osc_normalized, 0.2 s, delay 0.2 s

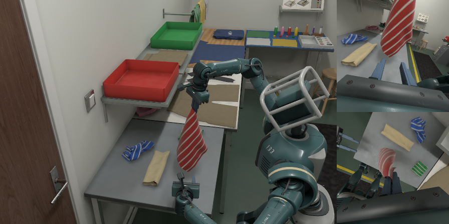R 459 -84 378, 16 -6 -99, 68 -72 15, 2. L 449 117 145, 10 -96 -25, -99 -10 0, 40. Base. Camera 261 1128 1095, 22 -83 -51, -97 -24 -3

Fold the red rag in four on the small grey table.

[0.005, -0.001, -0.001, 0.059, -0.017, -0.223, 1.00, 0.000, 0.000, 0.000, 0.000, 0.000, 0.000, 0.28, 0.000, 0.000, 0.000]
